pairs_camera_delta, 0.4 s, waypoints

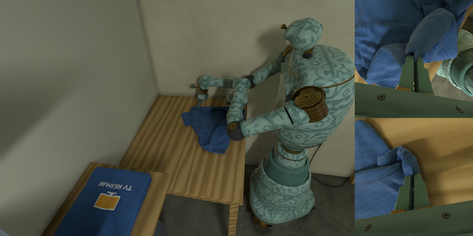R 159 -90 1643, -18 79 59, 24 -55 80, 4. L 338 -44 1337, -2 64 77, 100 8 -4, 4. Base. Camera 1042, -12 -76 -64

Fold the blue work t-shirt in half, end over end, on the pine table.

R: position x=+0 y=+0 z=+0 rotation rx=-0.1 ry=+0.0 rz=+0.0 grip=-4 | L: position x=-1 y=+1 z=-2 rotation rx=+0.1 ry=+0.2 rz=+0.2 grip=+2 | base forward=+0 left=+0 turn_left=+0.0
